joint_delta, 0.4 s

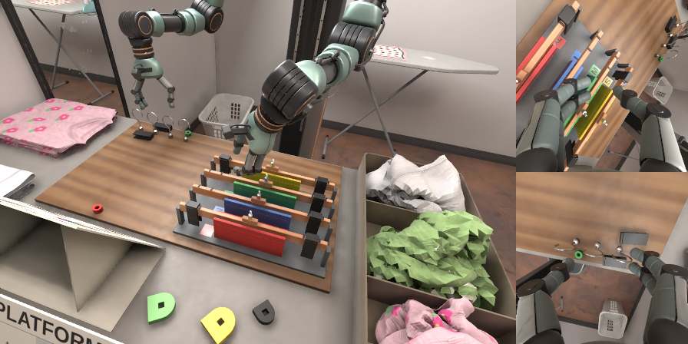R joints -1 20 100 28 -96 67, 417 -310 966, 2 13 -99, 45 -89 -11, 80, tips 0 -49 145, 12 48 146, -12 48 147. L joints 29 -1 66 28 -100 57, 551 120 1012, -10 -47 -88, -57 -69 43, 31, tips 0 25 145, 12 -24 147, -12 -24 147. Torso joints 937. Base. Camera 967 398 1397, -67 -37 -64, -53 85 6

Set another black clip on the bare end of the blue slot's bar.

R443518489443552577501t500500500i500500500m500501500 L547446365577556660499t500499500i500500500m500500500 B500500500
